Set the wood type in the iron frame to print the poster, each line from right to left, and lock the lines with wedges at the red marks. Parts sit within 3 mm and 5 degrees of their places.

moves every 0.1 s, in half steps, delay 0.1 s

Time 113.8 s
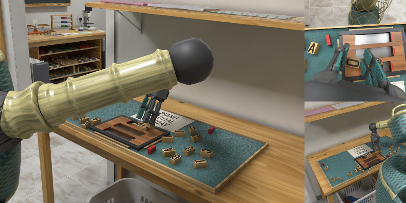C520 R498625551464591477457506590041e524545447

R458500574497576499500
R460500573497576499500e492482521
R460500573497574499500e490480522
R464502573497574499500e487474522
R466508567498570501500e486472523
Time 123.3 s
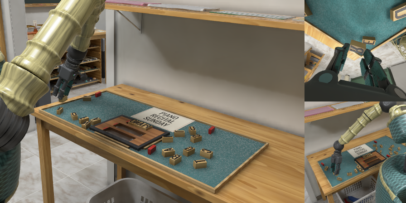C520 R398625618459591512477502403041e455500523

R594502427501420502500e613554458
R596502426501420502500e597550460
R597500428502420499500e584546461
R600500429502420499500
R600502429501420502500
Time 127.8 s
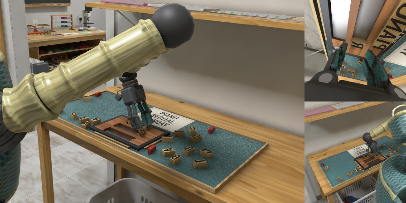C520 R494630551532590471567500574052e514527466

R433494547508554505500e485496556
R417498557510564505500e482500564
R410500561510570505500e481500562
R408498560512572504500e478496557
R406500561514574503500e478492548
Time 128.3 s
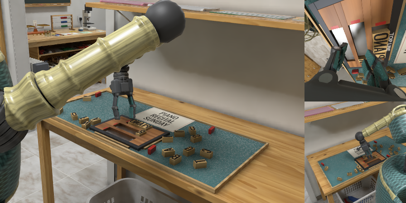C520 R474629565510594467596500528052e509526481

R407500558514574501500e475488543
R407500558515572498500e470482544
R405500559515572498500e463474543
R405498559514574496500e454466544
R405498559513574495500e443460548
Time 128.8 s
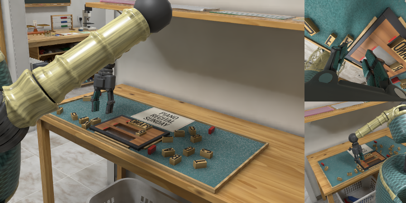C520 R448629581492597479592499461052e500521494

R402498559512574493500e429452552
R402500559513572490500e413444557
R403500560512572488500e396440560
R403498560510572489500e378438561
R405498559507572489500e363442563
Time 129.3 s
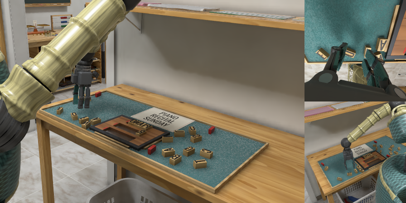C520 R422629597492600495547499412052e479507510

R410504556504568488500e358454562
R419512551504560488500e366468557
R443516537504544491500
R467514522502528496500
R486510508502512499500
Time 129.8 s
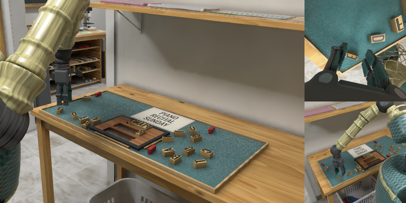C520 R401631610500600500495500400052e444497526

hold
R500500500
R500498500500500500500
R500502500
R497518499
R497532499
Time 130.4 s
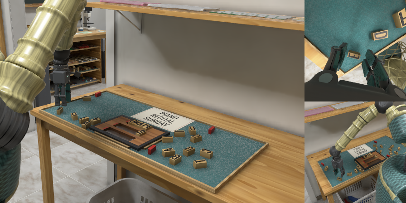C520 R400632610500600500492500400052e440497528

R497536499
R500530500
R499518498
hold
hold
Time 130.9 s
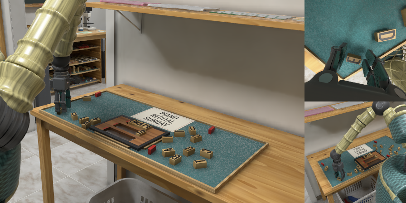C520 R399640610500600500492500400052e438500532

R500498500500500500479
hold
hold
hold
hold
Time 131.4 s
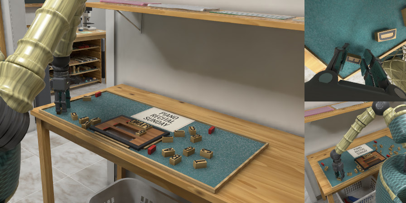C520 R399640610500600500492500400041e438500532

hold
R500478500e512496488
R502458499500498500500
R508450498500494500500
R516456492500486500500
R538466482500470500500
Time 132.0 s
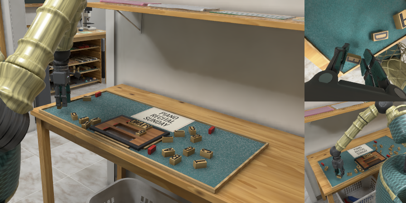C520 R401632610500600500496500400041e441498528

R560476469503454501500e584502454
R579486460504440502500e610514446
R587496455501430502500e618526441
R589502454501426502500e619536438
R588502452501426502500e616540433
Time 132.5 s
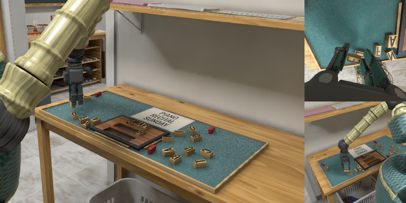C520 R420627600498600503546503411041e464499514

R590500451501428502500e612546426
R587500450501428502500e605552423
R584502450502426503500e599556420
R584500450502426503500e591556418
R586500449499426503500e582558418
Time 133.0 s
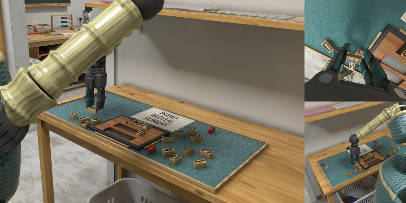C520 R444627587494600503592507461041e494512493

R585500447499426503500e571558420
R582500446498426504500e562556421
R581500445498426504500e553554422
R583500443498426504500e545550424
R583500443499426503500e537546426
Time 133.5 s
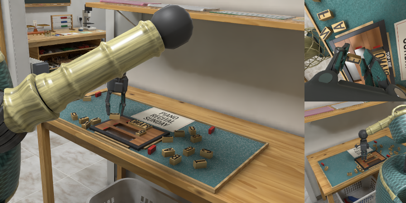C520 R467627572491600497595510529041e513528471

R578508447499430503500e531542435
R569516452497438502500e525538448
R549520466496454500500e515526467
R530518480497472499500e509518483
R511508491499488498500
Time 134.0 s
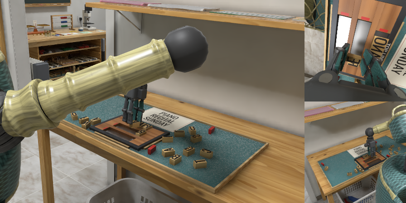C520 R485631559491599491566512574041e522539454

R502502499
hold
R498500501500500500500
R500500500
R502510499
R502522499501500502500
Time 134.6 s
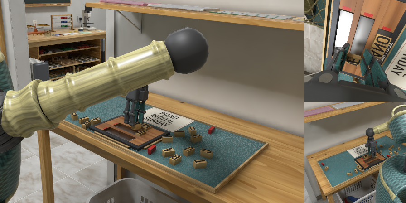C520 R486632559492599491564512576041e522540453

R500524500
R501518502
R502510503
R504504507503500498500
R501506502508500493500
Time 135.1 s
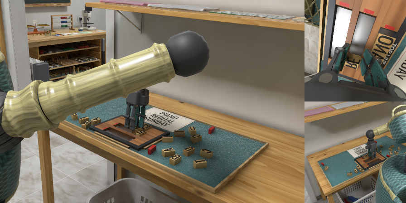C520 R487637559492599491564512576041e523542454

R499510498514500489500
R501512495514500489500e503504475
R503510493509500492500
R502508496
hold
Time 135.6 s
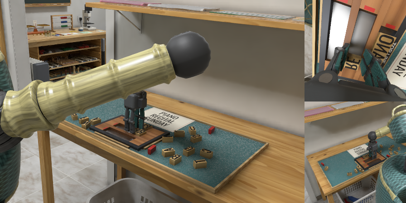C520 R487639558499600500565500576041e523542450

hold
R500500500500500500500
hold
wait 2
R498500501500500500510
R498500501500500500507
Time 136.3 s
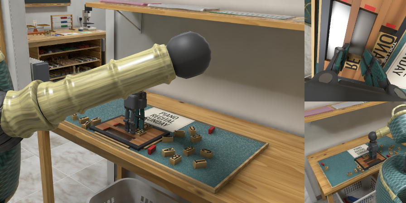C520 R487639558500600501565500576041e523542449

hold
hold
R500494500
R502478499
R507466496500496500504
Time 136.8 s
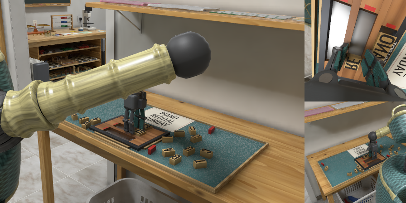C520 R487639558499600501565500576048e523542449

R514464489500490500500
R532472479500478500500e502506461
R555484463500460500500e507522442
R576496448500446500500e509534425
R590500439500436500500e506538417
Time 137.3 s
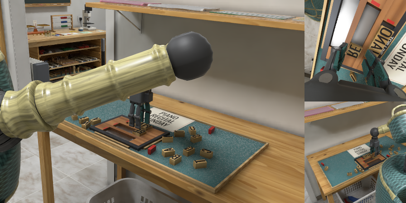C520 R494631553500600501550499587052e523542440

R595502436500432500500e504542416
R597500437499430498500e501542420
R596500435499430498500e498540422
R596500435499430498500e495536429
R595500436499432498500e493532437
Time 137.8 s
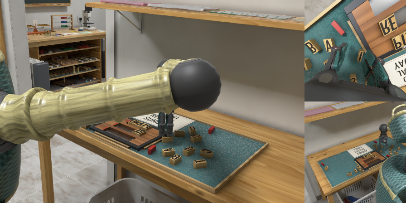C520 R520631536499600501490499599052e524553417

R596498438500432500500e491530442
R594498439500432500500e491528450
R589500442499436498500e491526454
R573500451499446498500
R550502470499462498500
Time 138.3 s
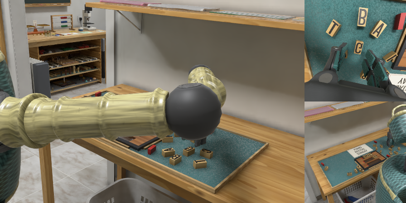C520 R546631518499600500433499574052e522562401

R527504484499478498500
R510502494
R502500499
hold
hold
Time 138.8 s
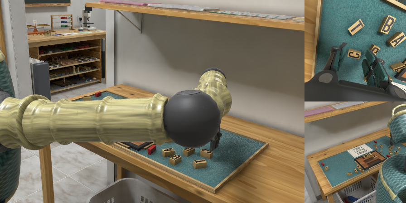C520 R554632513500600500420500560052e521563398

hold
hold
hold
R497498502
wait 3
R500518500
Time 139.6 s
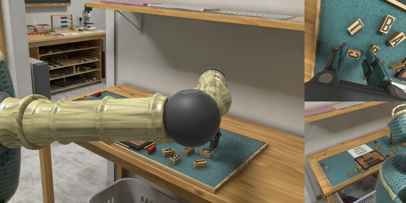C520 R553632514500600500420500560052e521563398

R500534500
R500538500
R500528500
R497514499
hold
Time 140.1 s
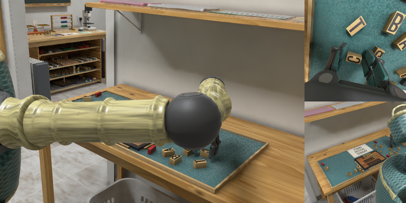C520 R554640513500600500420500560052e521565399

hold
R500500500502502499479
hold
R498498501500500500500
hold
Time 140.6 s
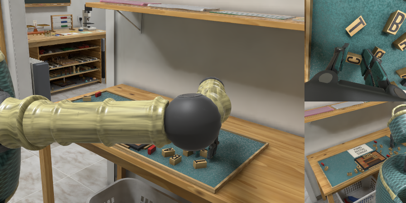C520 R554640513500600501421500561041e521565398

hold
hold
R500478500
R498456501e497494495
R491448505499504498500e497490499
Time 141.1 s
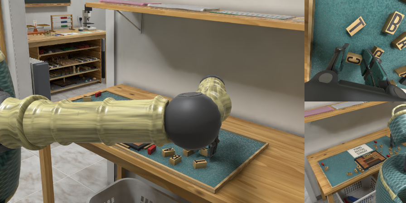C520 R554637513500600501421500561041e521565398

R481454511497510499500e500486507
R460464526497524499500
R436476541497538499500
R417486552498550497500
R406494561496558498500e510468555
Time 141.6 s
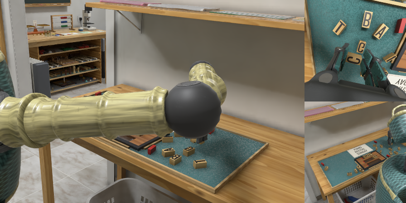C520 R543627520501600499436502577041e521560402

R403500563496562498500e511470566
R405502564495562499500e509464574
R405500564496560500500e506460580
R406498565497562499500e504462584
R408498564497562499500e500462586
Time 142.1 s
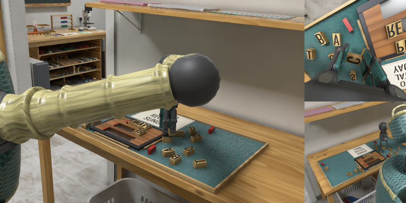C520 R517627537501600494488506599041e524550420

R411500565496562500500e497464588
R411500565497562502500e493466590
R412500564497560502500e490468588
R418506558497556502500e488474582
R429514552498552504500e489484572
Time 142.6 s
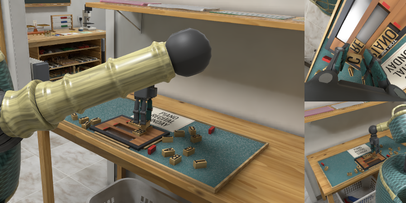C520 R495627553497600491538510592041e522540445

R450518537499538503500e494494552
R471518522501522502500
R487510510501510502500
hold
hold
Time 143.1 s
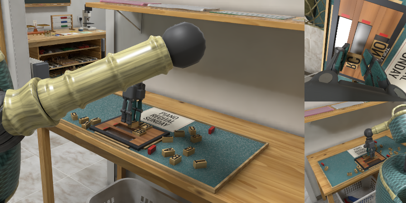C520 R483631562492599491564512576041e520537457

hold
R498500501
R498502501
R500512500500502500500
R500524500
R500526500
R500522500
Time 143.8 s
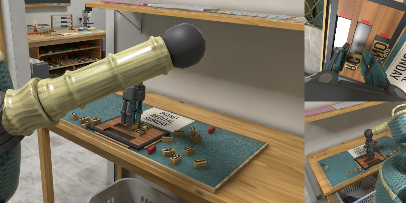C520 R483634562492599491564512576041e521538458

R502512503
R503504505501500497500
R501504502508500493500
R501508497514500489500
R503512493514500489500e503502477
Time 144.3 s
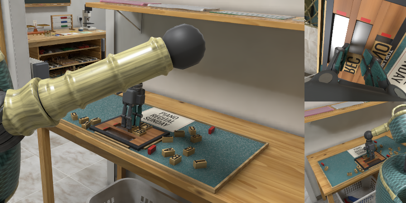C520 R483637562494600492565510576041e521539459

R505512492509500492500
R502508496
hold
hold
R500500500500500500500
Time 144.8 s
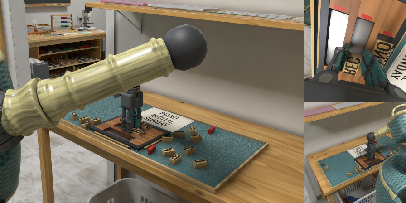C520 R484639561500600500565500576041e521539455

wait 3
R500500500500500500510
R500500500500500500506
hold
hold
R498494501
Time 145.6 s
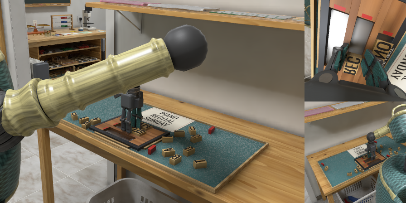C520 R484639561500600500565500576047e521539455

R500478500
R506464499500498500476
R517460494500490500500
R538468486500476500500e505506462
R570482472500460500500e513526443
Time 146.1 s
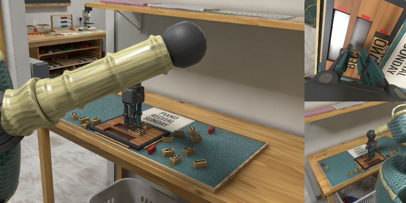C520 R485633560500600500562500578023e521536452

R597494463500448500500e516538432
R612500457500438500500e513540429
R613502458500436500500e511540433
R606500460499440498500e507536442
R591502464499448498500e506532455
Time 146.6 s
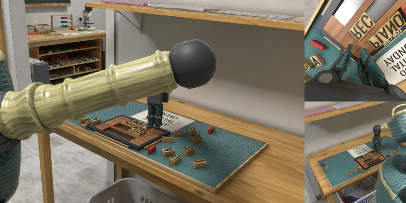C520 R511631550499600501518500598023e524545434

R563506476499462498500
R537508487499478498500
R514504496
hold
hold
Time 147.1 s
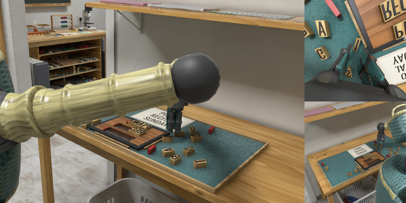C520 R526632544500600500488500599023e525551427

hold
R498486501500508500529
R497474499501520502500
R499480498500540504500
R499492498500556504500e498496497
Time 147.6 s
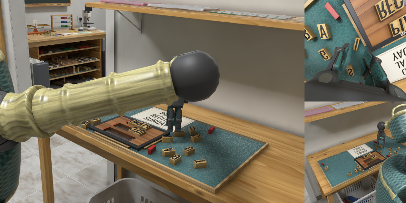C520 R526629544499600500499500600052e524549426

R498500497500568504500e499500494
R497500495501574506500
R497498495504576507500
R497500495504578507500e495496480
R497500495505578504500
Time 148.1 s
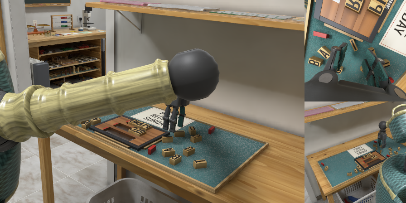C520 R526629543494600505561500579052e523548423

R497500495505576504500e495500475
R495498496507576503500
R497498495505578501500
R497498495507578500500e493492476
R493498497507576500500
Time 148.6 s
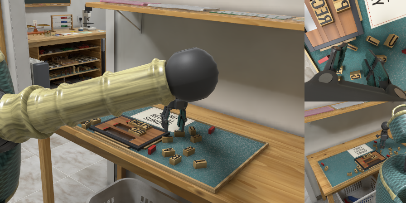C520 R525628542498599513598500518052e522546417

R495500496507576500500e493490485
R495500496506576499500
R494500494505576497500e492482498
R493498497507578496500e491480505
R493500497506578494500
